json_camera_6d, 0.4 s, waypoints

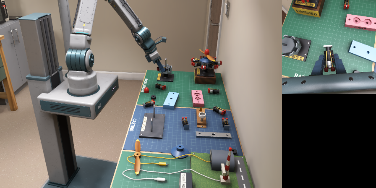R 116 -139 1551, 49 74 47, 16 45 -88, 25. Base. Camera 1530, -1 -89 -47
{"arm": {"position": [0.116, -0.139, 1.551], "rotation": [0.857, -0.506, -0.098, 0.164, 0.449, -0.878], "gripper": 0.025}, "base": [0.000, 0.000, 0.000]}

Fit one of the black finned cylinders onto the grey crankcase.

{"arm": {"position": [0.091, -0.197, 1.666], "rotation": [0.827, -0.562, 0.006, 0.305, 0.440, -0.845], "gripper": 0.000}, "base": [0.000, 0.000, 0.000]}
